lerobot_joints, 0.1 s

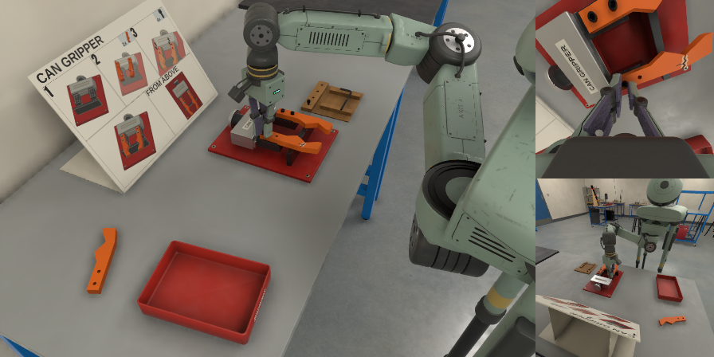R joints 67 110 -79 103 112 -96 139, 686 -102 82, 0 0 -100, -98 19 0, 9. Torso joints 590. Base. Camera 185 507 712, 44 -55 -71, -79 -62 -2
{"j1.pos": 67.5, "j2.pos": 109.8, "j3.pos": -78.8, "j4.pos": 102.8, "j5.pos": 111.8, "j6.pos": -96.1, "j7.pos": 139.4, "grip.pos": 8, "t1.pos": 590.4, "forward.pos": 0.0, "left.pos": 0.0, "turn_left.pos": 0.0}

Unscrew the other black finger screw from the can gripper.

{"j1.pos": 67.1, "j2.pos": 106.2, "j3.pos": -75.9, "j4.pos": 103.6, "j5.pos": 109.1, "j6.pos": -99.5, "j7.pos": 111.4, "grip.pos": 7, "t1.pos": 590.9, "forward.pos": 0.0, "left.pos": 0.0, "turn_left.pos": 0.0}
